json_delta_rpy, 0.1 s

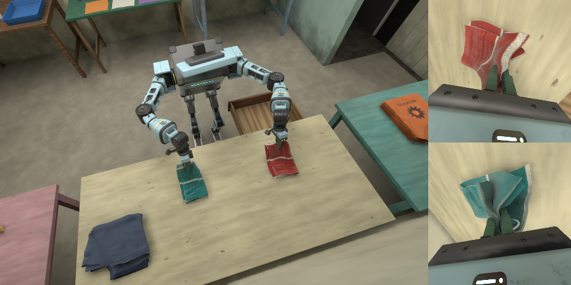R 719 -230 905, 38 0 -93, -93 -1 -38, 9. L 723 331 907, 36 1 -93, -93 1 -36, 11. Base. Camera 1223 -166 2000, -50 10 -86, 26 96 -4

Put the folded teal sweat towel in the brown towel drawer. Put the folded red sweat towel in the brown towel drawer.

{"right": {"position": {"x": -1.1, "y": -0.1, "z": -2.0}, "grip": 0.06}, "left": {"grip": 0.06}}
